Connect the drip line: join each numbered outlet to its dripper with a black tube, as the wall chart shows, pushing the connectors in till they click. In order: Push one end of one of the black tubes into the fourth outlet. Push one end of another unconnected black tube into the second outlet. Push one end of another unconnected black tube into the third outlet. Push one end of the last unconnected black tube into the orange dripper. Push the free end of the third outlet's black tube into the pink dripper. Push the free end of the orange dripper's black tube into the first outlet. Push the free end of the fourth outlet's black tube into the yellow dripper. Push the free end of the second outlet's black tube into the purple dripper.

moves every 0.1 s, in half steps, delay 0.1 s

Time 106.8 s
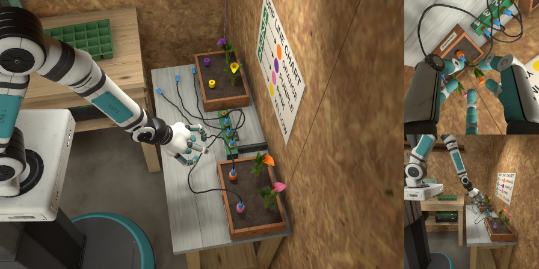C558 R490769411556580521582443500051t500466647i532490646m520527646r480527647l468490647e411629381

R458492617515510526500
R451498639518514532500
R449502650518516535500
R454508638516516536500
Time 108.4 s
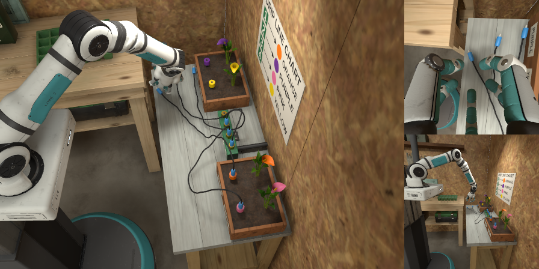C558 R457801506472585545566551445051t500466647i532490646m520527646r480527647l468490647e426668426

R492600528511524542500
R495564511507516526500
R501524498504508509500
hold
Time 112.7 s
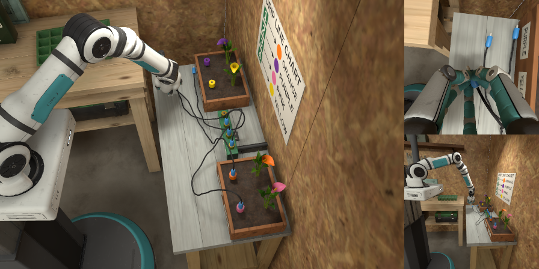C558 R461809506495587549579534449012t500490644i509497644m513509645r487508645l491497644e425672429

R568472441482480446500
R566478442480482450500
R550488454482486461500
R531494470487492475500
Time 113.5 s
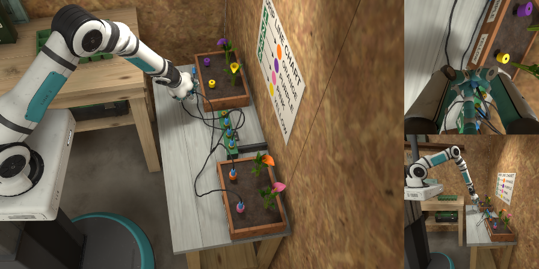C558 R482802491531588536592482464012t500490644i509497644m513509645r487508645l491497644e423663425

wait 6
R496498495
R494498494
hold
R496498495
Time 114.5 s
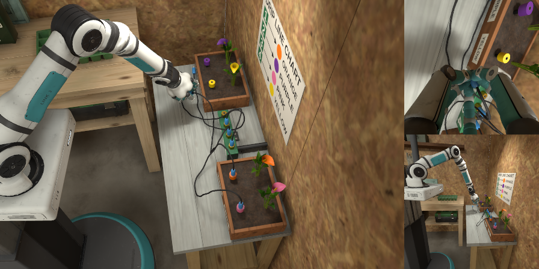C558 R482802490531588536592482464012t500490644i509497644m513509645r487508645l491497644e423663425

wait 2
R496492495
R496482495
R498476496
R500472493500496496500
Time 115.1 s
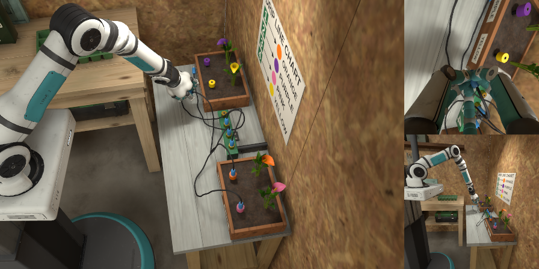C558 R481800490531588536592482464012t500490644i509497644m513509645r487508645l491497644e423661424

R503466488499494490500
R505464484498492485500
R505466484499492483500
R505466484501492484500
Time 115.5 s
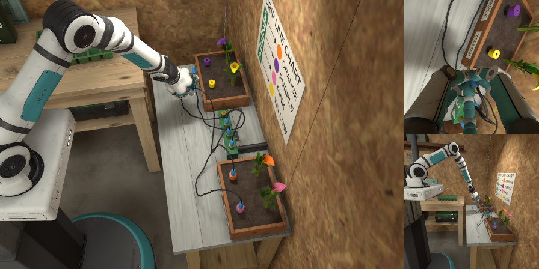C558 R483794489535586537592476468012t500490644i509497644m513509645r487508645l491497644e421656422

R514474478498490480500
R529496464491488473500
R544514459482488468500
R553530460475488465500
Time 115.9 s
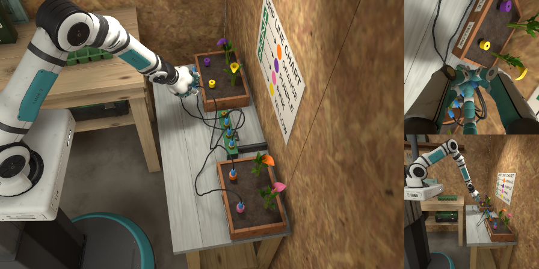C558 R487789485546581537589461476012t500490644i509497644m513509645r487508645l491497644e420653419

R559538466468488464500
R562544473466492464500
R565542482465494466500
R569538491463494468500
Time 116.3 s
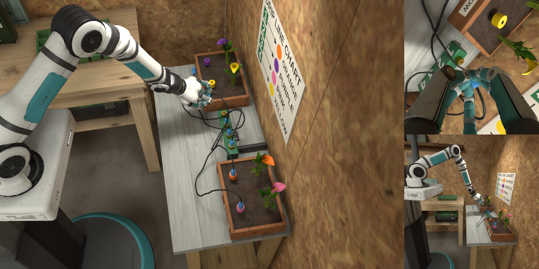C558 R501797477563573525577436494012t500490644i509497644m513509645r487508645l491497644e425663423

R559536497470496472500
R527542498483498485500
R503538499
R496520500
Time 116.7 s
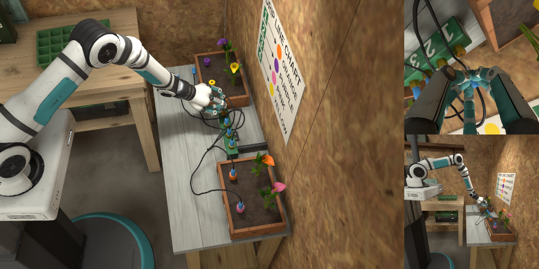C558 R513806476575565513564424511012t500490644i509497643m513509645r487508645l491497644e429678429

hold
hold
hold
hold
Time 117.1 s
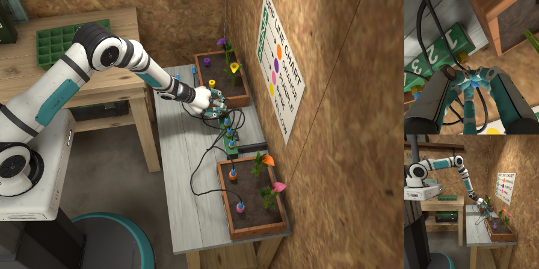C558 R513809476575565513564424511012t500490644i509497643m513509645r487508645l491497644e429681429

R498496499
R499496502
hold
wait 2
R497502498492500505500
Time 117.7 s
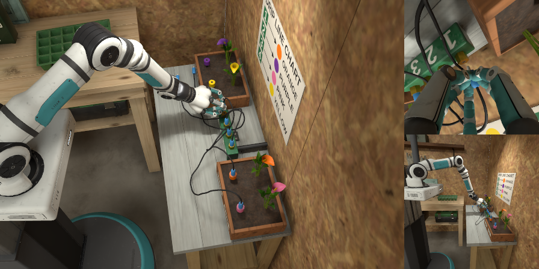C558 R513809477575565513564424511012t500490644i509497643m513509645r487508645l491497644e429681430

R496508500486500508500
R496508500490500505500
R497508498
R502506497
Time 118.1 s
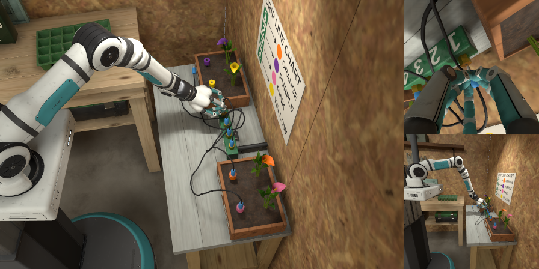C558 R512810477573568508566427516012t500490644i509497643m513509645r487508645l491497644e429682430

R505506496
R502504497
R497502498
R495502497
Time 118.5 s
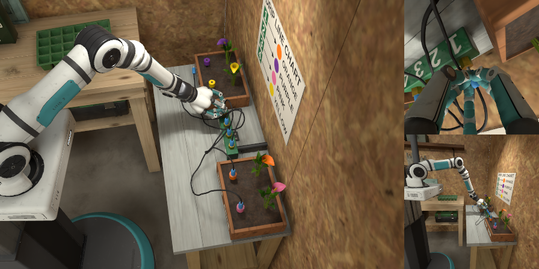C558 R513812477573568508567427516012t500490644i509497643m513509645r487508645l491497644e430684430

R497502498
hold
hold
R499502497i489503493
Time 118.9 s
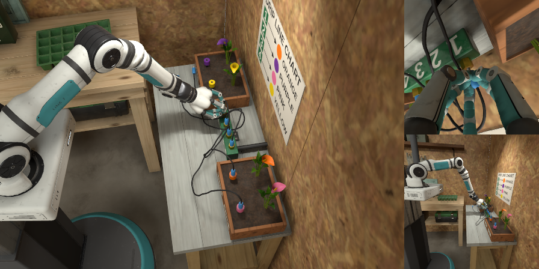C558 R513812477573568508566427516012t500490644i509497643m513509645r487508645l491497644e430684431

R499506497t500509494i486504490m485488489r516488488l515505490
R499510497t500515489i478507483m480481481r521481480l523507482
R499510497t500518486i474508478m477478476r524477475l527508477
R499512497t500518487l527508477
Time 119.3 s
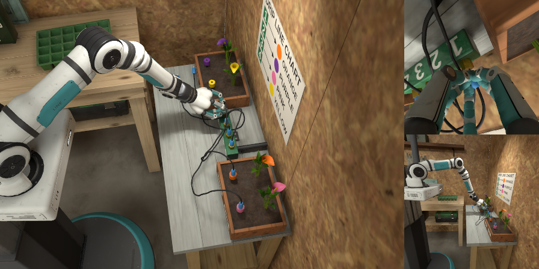C558 R513813477573568508566427516011t500491643i509498643m513509645r487508645l491498643e430685431

R499514497m477478476
R499516497t500514490i477506481m479481480r522479478l524507480
R499518497t500510494i482505487m482485485r519483484l520505486
hold
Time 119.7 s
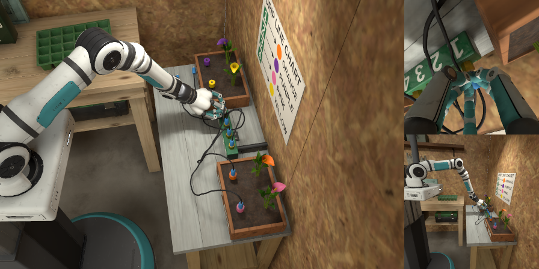C558 R513814477573568508566427516009t500493642i508499642m512509644r488508645l492499643e430686431

Rt500510493m484484485r517482483
R501506498t500505496i490502493m488489490r513488489l511502492
R501502498501500503500t500493501i504497500m496501498r504500497l497498499
R501498498507502500500t500485503i514494504m503509502r497509501l486495503
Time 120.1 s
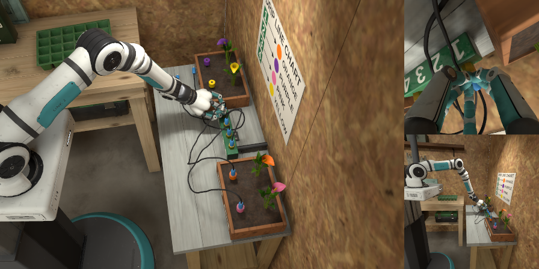C558 R513815477573568508566427516010t500492643i508499642m512509644r487508645l492498643e430687431

R499492497513502499500t500486504i515495504m503510503r496511502l485495504
R498468496510500499500t500490503m503511503r497512503
R497448498m501509502r498511502
R495460497m500504500r501508501
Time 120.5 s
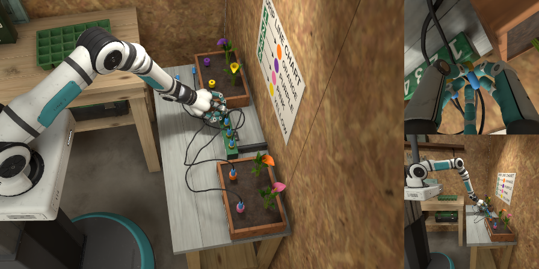C558 R513813477573567511566426511030t500477646i521493646m514517646r484517646l479493646e430684430

Rm500501500r501506501
Rm500499500r502503501
Rt500502500i499500500m500498500r501500500l502501500
Rt500506500i495501500m497496500r502494499l505502500
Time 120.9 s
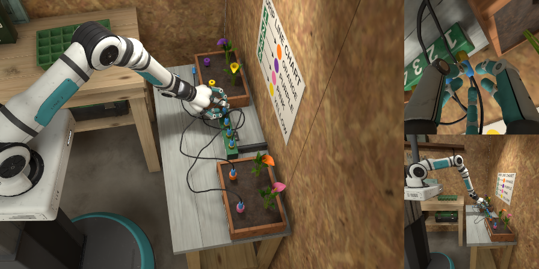C558 R513808477573567512566426511036t500476647i523492646m515521647r485525647l477492647e429680429

Rt500509500i492503500m495493500r504490499l508503500
Rt500511500i490504500m494491500r506489499l511503500
Rt500505500i490503500m494491500r507489500l506502500
Rt500505500i495502500m496495500r503495500l506502500
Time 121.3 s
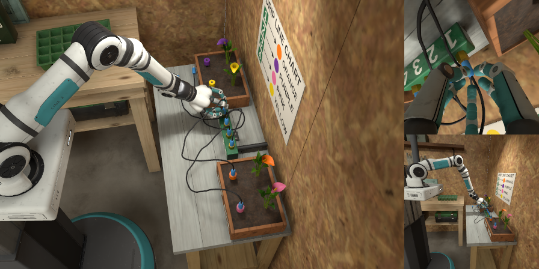C558 R513808477573567512566426511021t500484647i517495647m511515647r488517647l483495647e429680429

Ri496501499m497496499r503495499l504501499
Rt500503499i496501498m496496497r503496497l504501498
Rt500507496i490503495m492490494r507490494l510503494
R497506498t500501500i498500500m497497499r504495499l501500500
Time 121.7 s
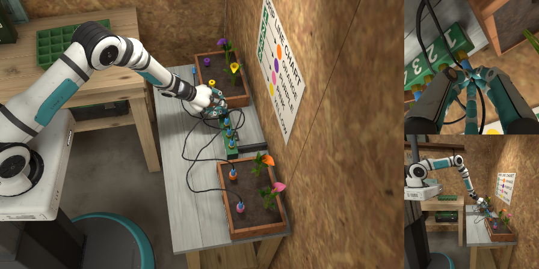C558 R513808477573567512566426511012t500488647i512496647m509511648r490513648l489497647e429679429

R497510498
R497514498m498498499r505495499
R498518496
R498518496t500501499m496496497r506493497
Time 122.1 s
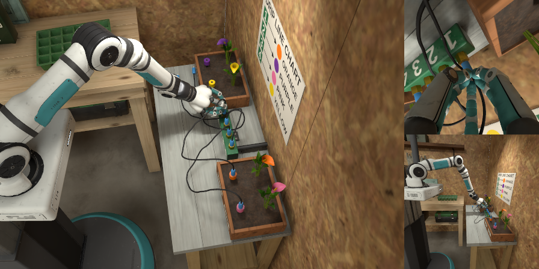C558 R513809477574567512566425511011t500488648i511497647m508511648r491512649l488497647e430681429

R496518495r506493496
R493522496m496495496
R495526497m495494496r506492495
R495522497r506491494
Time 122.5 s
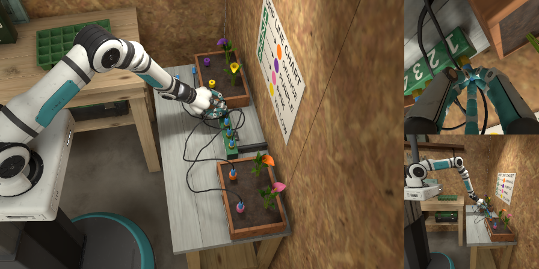C558 R513811477574566512565425511011t500488647i511497647m508512648r492512649l488497647e430683430

Rm494492495r507489493
Rm494491495r507488492
Rm494490495r508487492
Rt500499499i501499499m495491495r507488492l499499499
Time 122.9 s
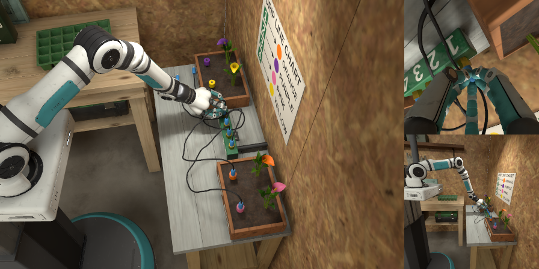C558 R513812477575565512565424510013t500488647i511497647m508512648r491514649l489497647e430684430

R496508495t500495499i504498499m497494495r505490492l496498499
R496500495t500492499i507497499m500498495r503494492l493497499
R494496494t500490500i510497500m503503496r501498493l490497500
R485492493t500489501i512496501m506508498r498503495l489496501
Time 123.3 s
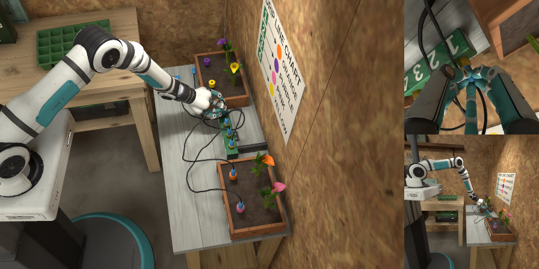C558 R513811477574566512565425511014t500484646i514495646m508510646r490512646l486495646e430683430

R452480489t500489500i512496500m509513499r495509497l488496500
R420464488502502501500t500489500i512496500m510514502r490515502l488496500
R416448495512506507500m507511503r491514504
R430442506521512515500m504506503r493511505
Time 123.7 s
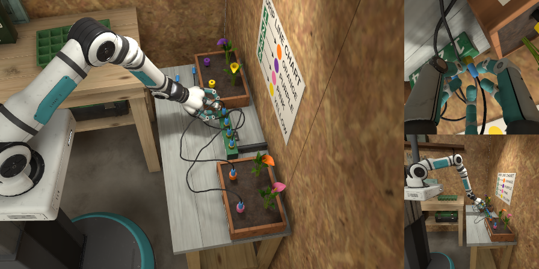C558 R503808475573567512566426510036t500471646i527491646m516521643r486518641l473491646e426676431

R447448517530520523500r496507504
R456458525535524527500r499502502
R461468532537526528500
R464474539536526529500
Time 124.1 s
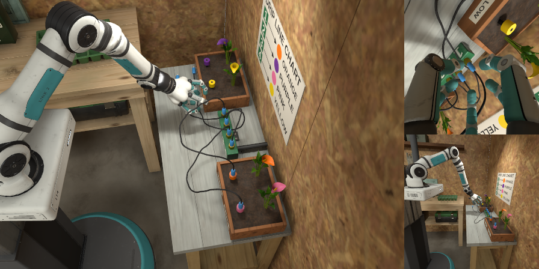C558 R491797479564574518576437487052t500467646i532489646m520527646r480528646l468490646e419662428

R465480544538526530500
R469486546536526529500r500499500
R472492549535526531500
R474496552534526533500
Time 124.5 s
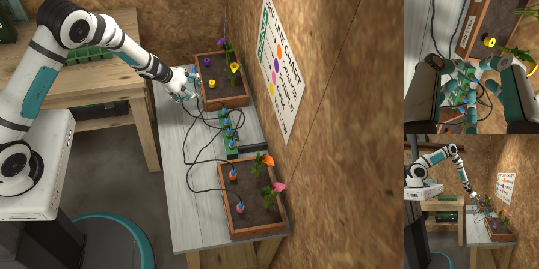C558 R483794489552581527582462457051t500467646i532489646m520527646r480528646l468490646e416658426

R475502551533528535500
R477506552531528533500
R481512549529524532500
R483518546526522530500
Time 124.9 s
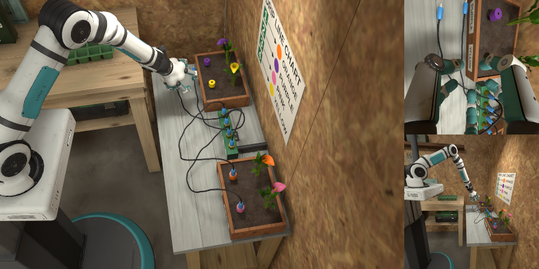C558 R478794501538585538576496435051t500467646i532489646m520527646r480527646l468489646e417660428

R485518543525524532500
R485518543524524534500
R486520541522522533500
R487526539522522533500
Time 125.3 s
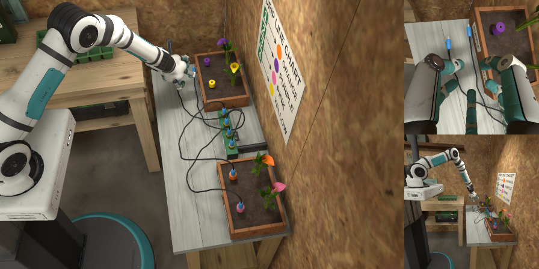C558 R474799512525584548560526424051t500467646i532489646m520527646r480527646l468489646e420666430

R488530538521524534500
R491534534520524536500
R491536530520522536500
R491540525520522536500
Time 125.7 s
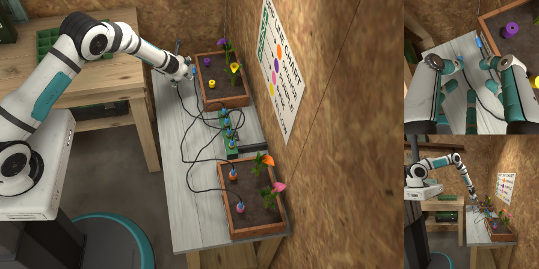C558 R471806521513581557536550421051t500467646i532489646m520527646r480527646l468489646e423676433

R493542519518524535500
R494544513517524537500
R494532506514518527500
R497514501
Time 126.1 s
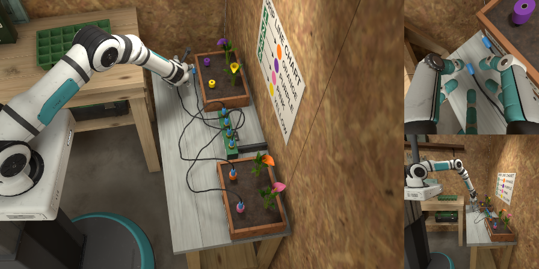C558 R470815526502575566506566425051t500467646i532489646m520527646r480527646l468489646e427689434

R498500499
R497496498500500500500
hold
hold
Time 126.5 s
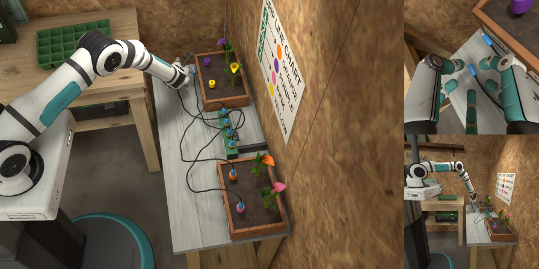C558 R469817526500573568499568427051t500467646i532489646m520527646r480527646l468489646e428691434

hold
R494516517
R488534538500498500500
R483542546
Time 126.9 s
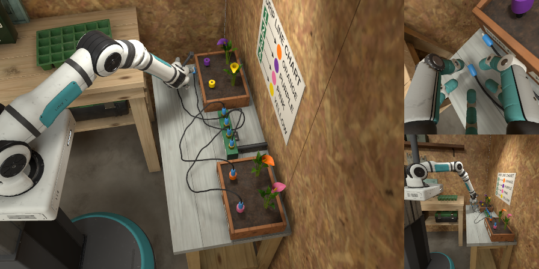C558 R469818528500573568499568427051t500467646i532489646m520527646r480527646l468489646e428693435

R485536543
R490530524
R494524506t500501500i499501500m499499500r501499500l501500500
R499514497t500505500i496502500m497496500r503497500l504501500
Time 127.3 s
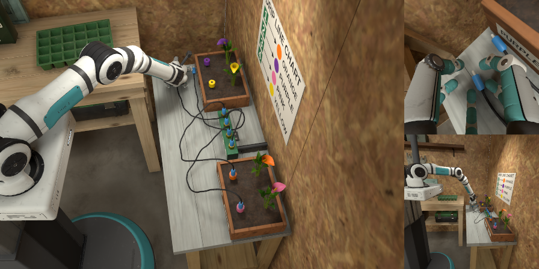C558 R467827537499574568500568426051t500467646i532489646m520527646r480527646l468489646e425706438

R499506497t500508500i492503500m495494500r505494500l508503500
R497506498t500510500i490503500m494493501r506493501l510504500
R497506498t500511500i489503500m493492501r507492501l511504500
R497506498t500512500i489503500m493492501r507492501l511504500
